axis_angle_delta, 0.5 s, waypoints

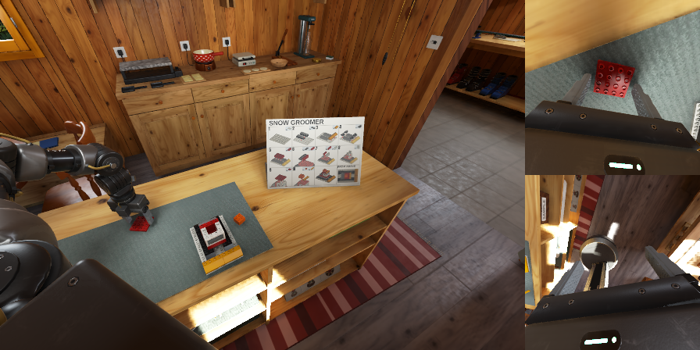R 460 -305 381, 0 0 -100, 0 -100 0, 110. L 337 669 35, 0 0 -100, 41 -91 0, 73. Base. Head 28 42. Camera 124 39 693, 66 35 -67, 47 -88 0

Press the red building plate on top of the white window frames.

right position: 0.0 0.0 0.0
left position: 0.1 0.0 -1.4; rotation: 0.16 -0.32 0.93 0.5
base: 0.0 0.0 0.0
head: -0.1 0.0
